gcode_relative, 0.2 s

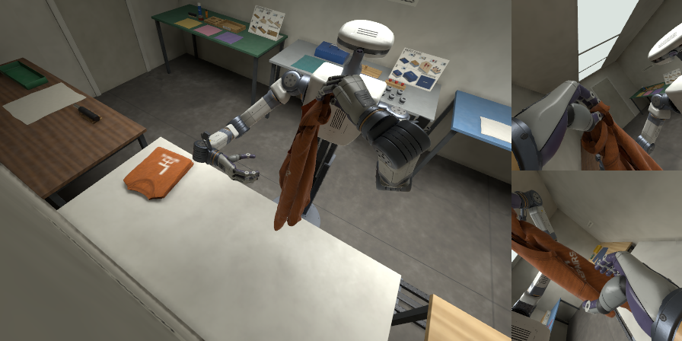R 517 -143 519, -67 74 0, 74 67 0, 70, tips 15 4 124, 21 89 125, 4 89 125, -12 90 122, -28 91 108. L 471 32 863, -42 -67 -61, 32 52 -79, 0, tips 15 -44 122, 22 -57 126, 5 -57 126, -12 -49 121, -27 -51 109. Base. Camera 1016 132 1183, -56 -30 -77, -54 84 7

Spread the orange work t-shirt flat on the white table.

G4 P0
